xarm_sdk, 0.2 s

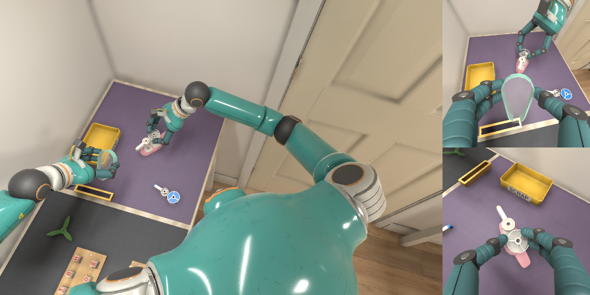R 511 77 70, 16 58 -80, 99 -8 13, 26, tips 0 -22 145, 12 15 145, -12 27 147. L 429 234 158, 42 -54 -73, -79 -61 0, 44, tips 0 34 145, 12 -27 146, -12 -27 146. Base. Camera 1 140 917, 40 -26 -88, -42 -91 7
right.set_servo_cartesian([510.5, 76.8, 70.1, 170.6, -36.2, 90.7])
right.set_gripper_position(177)
right.move_thumb(0.0, -22.4, 144.6)
right.move_index(11.5, 15.3, 144.7)
right.move_middle(-11.5, 26.6, 146.9)
left.set_servo_cartesian([429.2, 233.7, 158.5, 179.9, -43.3, -52.4])
left.set_gripper_position(297)
left.move_thumb(0.0, 34.2, 144.9)
left.move_index(11.5, -27.0, 146.4)
left.move_middle(-11.5, -27.0, 146.4)
base.move(0.0, 0.0, 0.0)

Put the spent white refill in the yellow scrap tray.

right.set_servo_cartesian([515.2, 89.9, 83.1, 170.6, -36.2, 90.7])
right.set_gripper_position(77)
right.move_thumb(0.0, -14.9, 142.0)
right.move_index(11.5, 15.1, 144.7)
right.move_middle(-11.5, 13.7, 143.7)
left.set_servo_cartesian([429.2, 233.6, 158.6, 179.9, -43.3, -52.4])
left.set_gripper_position(198)
left.move_thumb(0.0, -1.7, 130.9)
left.move_index(11.5, 3.0, 135.3)
left.move_middle(-11.5, 4.1, 134.4)
base.move(0.1, -0.1, 0.0)
